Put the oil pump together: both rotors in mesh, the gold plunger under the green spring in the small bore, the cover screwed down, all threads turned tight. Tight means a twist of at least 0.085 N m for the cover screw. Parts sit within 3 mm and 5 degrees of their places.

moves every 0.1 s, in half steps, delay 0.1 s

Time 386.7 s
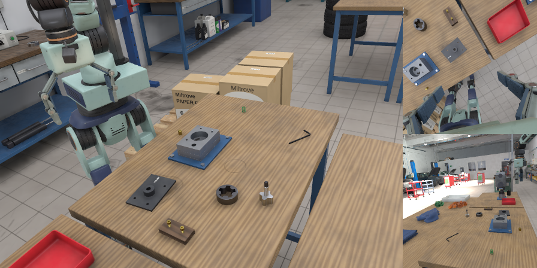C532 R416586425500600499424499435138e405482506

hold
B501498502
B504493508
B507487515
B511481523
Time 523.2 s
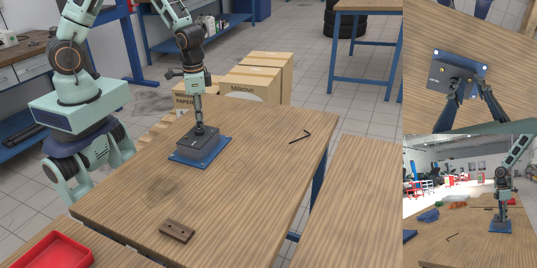C532 R484629476500600500497500600030e436496513

R501488498
R500466500
R498442501500496500500
R496428501500488500500
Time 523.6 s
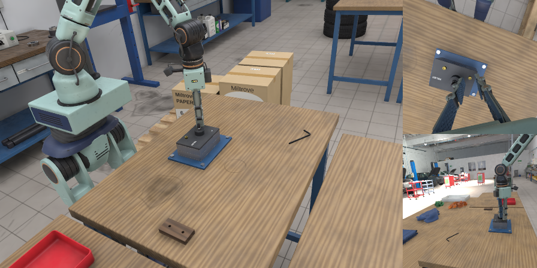C532 R484624476500600500496500600030e433494513

R494426500500478500500e447468495
R489432501499470502500
R487436502499466502500
R487438502500464500500
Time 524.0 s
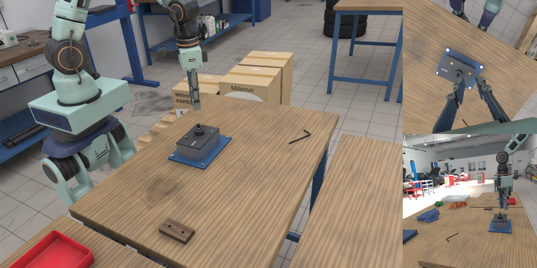C532 R482609477500600500478500598030e422487512

R485440502500464500500
R484444504499466502500
R487452502499472502500
R489466501500480500500
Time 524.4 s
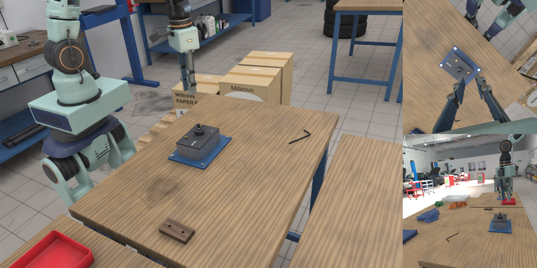C532 R479596477500600500454500589030e409481505

R492480500500488500500
hold
hold
hold
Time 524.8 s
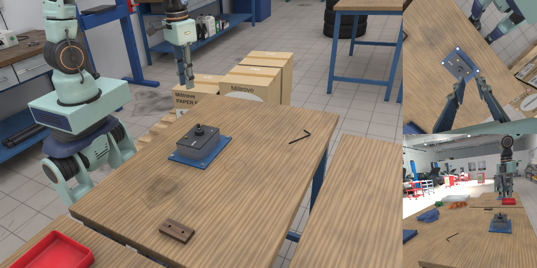C532 R477592477500600500447501585030e404479501

hold
hold
hold
hold
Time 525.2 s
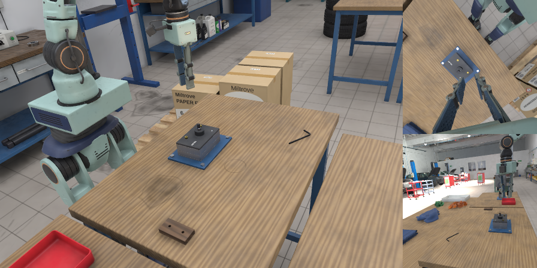C532 R477592477500600500447500585030e404479501

hold
hold
hold
hold
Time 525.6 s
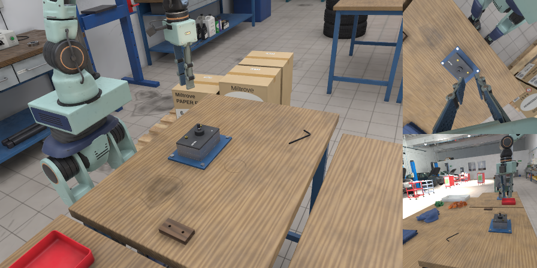C532 R477592477500600500447500585030e404479501

done
